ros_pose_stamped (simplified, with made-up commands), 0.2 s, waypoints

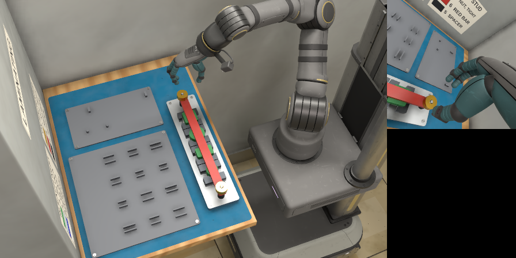R 357 -133 965, -1 0 -100, 94 -35 -1, 44, tips 13 11 104, 20 67 105, 5 67 105. Base. Camera 614 655 1980, -18 -52 -83, -94 33 0
pose: {position: {x: 0.3570, y: -0.1327, z: 0.9646}, orientation: {x: -0.821, y: -0.571, z: 0.004, w: 0.003}}
gripper: {position: 0.0438}
thumb: {thumb_x: 0.0130, thumb_y: 0.0108, thumb_z: 0.1039}
index: {index_x: 0.0205, index_y: 0.0671, index_z: 0.1049}
middle: {middle_x: 0.0050, middle_y: 0.0673, middle_z: 0.1051}
base: {forward: 0.0000, left: 0.0000, turn_left: 0.000}

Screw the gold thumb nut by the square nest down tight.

finished: true
